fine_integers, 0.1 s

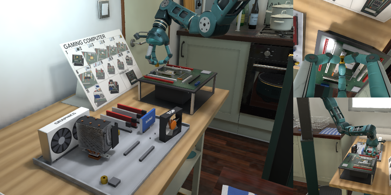R 381 -344 156, 1 0 -100, -67 -74 -1, 12, tips 0 -14 136, 12 7 136, -13 7 136. Base. Camera 431 759 488, 0 -91 -41, -100 0 0
38134,-34365,15621,-29235,11352,-99,1199,0,-1365,13633,1249,721,13643,-1283,741,13624,0,0,0

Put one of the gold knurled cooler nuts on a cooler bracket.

37917,-34522,15133,-29290,11352,36,0,0,-965,13333,649,321,13243,-683,341,13224,13,1,2
